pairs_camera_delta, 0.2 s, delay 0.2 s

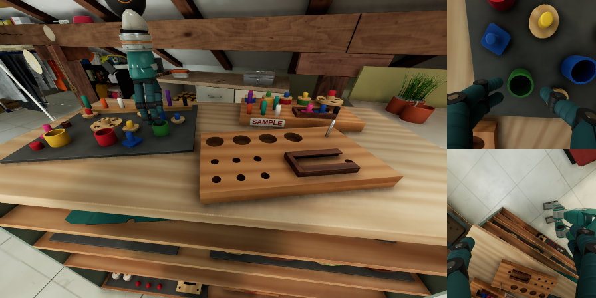R 386 -6 -156, -1 81 59, -85 31 -44, 126, tips 0 -75 146, 12 74 147, -12 74 147. L -183 -97 422, 0 81 59, -10 -58 80, 51, tips 0 35 145, 12 -33 147, -12 -33 147. Base. Head 46 36. Camera 239, 0 -81 -59

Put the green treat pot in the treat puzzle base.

R: position x=+0 y=+0 z=+0 | L: position x=+0 y=+17 z=+11 grip=-10 thumb thumb_x=+0 thumb_y=-5 thumb_z=+0 index index_x=+0 index_y=+4 index_z=+0 middle middle_x=+0 middle_y=+5 middle_z=+0 | base forward=+0 left=+0 turn_left=+0.0 | head pan=-0.1 tilt=+0.0
